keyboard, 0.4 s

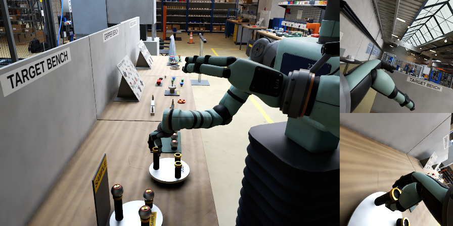R -47 557 921, 0 100 0, -54 0 84, 34, tips 13 16 105, 20 63 105, 5 63 105. L 75 104 418, -46 23 86, 85 37 36, 81, tips 13 10 103, 18 -89 104, 3 -89 105. Base. Camera 672, 1 39 92, 100 -2 0

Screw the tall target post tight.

R> d3 r1 q34 x8 thumb 0 5 0 index -1 -4 -1 middle 1 -5 0 L> w1
